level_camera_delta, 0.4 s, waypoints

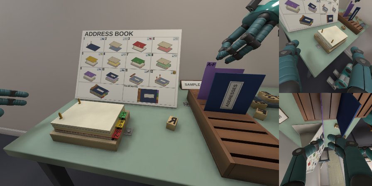R 240 40 317, -55 83 1, -13 -7 -99, 10, tips 0 -14 146, 12 13 147, -12 13 147. L -284 125 198, 79 43 44, 57 -26 -77, 126, tips 0 75 145, 12 -74 147, -12 -74 147. Base. Head 6 27. Camera 232, 0 45 89, 100 0 0

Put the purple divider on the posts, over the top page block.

R482530506497499499499t500500500i500500500m500500500 L500500500 B500500500
